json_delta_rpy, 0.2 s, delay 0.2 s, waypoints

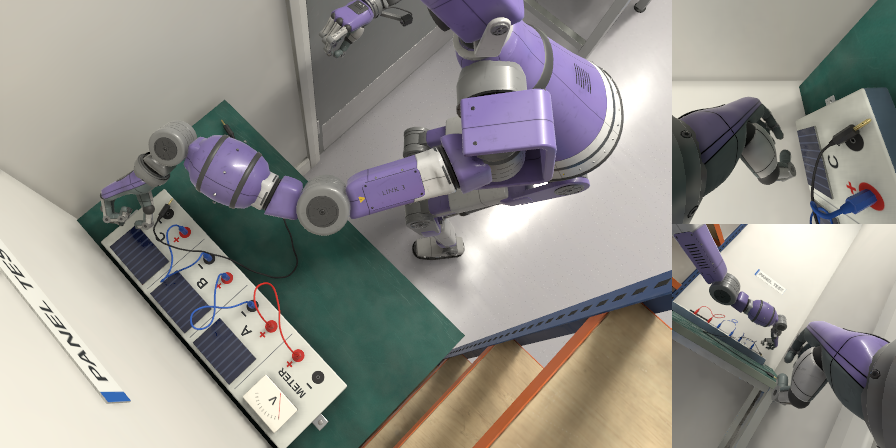R 382 -126 54, 55 61 -57, 38 42 82, 11, tips 18 29 106, 18 66 108, 6 44 74, -10 40 66. L 767 299 98, 9 75 -66, -98 17 6, 10, tips 17 -29 106, 17 -65 108, 6 -43 75, -10 -40 66. Base. Camera 347 594 1123, 1 -29 -96, -100 -2 -1

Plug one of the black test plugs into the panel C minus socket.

{"right": {"position": {"x": -1.0, "y": 0.0, "z": -2.0}, "rotation": {"roll": 0.1, "pitch": 0.0, "yaw": 0.1}, "grip": 0.12, "thumb": {"thumb_x": 0.7, "thumb_y": -0.4, "thumb_z": 0.8}, "index": {"index_x": -0.3, "index_y": 0.9, "index_z": -0.2}, "middle": {"middle_x": -0.1, "middle_y": 0.2, "middle_z": -0.6}, "ring": {"ring_x": 0.0, "ring_y": 0.0, "ring_z": 0.1}}, "left": {"position": {"x": -10.8, "y": -4.8, "z": -6.7}, "rotation": {"roll": -16.0, "pitch": 3.2, "yaw": -2.4}, "thumb": {"thumb_x": 0.0, "thumb_y": 0.7, "thumb_z": 0.0}, "index": {"index_x": 0.0, "index_y": -0.5, "index_z": 0.2}, "middle": {"middle_x": -0.1, "middle_y": -0.4, "middle_z": -0.8}, "ring": {"ring_x": 0.0, "ring_y": 0.2, "ring_z": 0.0}}, "base": {"forward": 0.0, "left": 0.5, "turn_left": 0.0}}
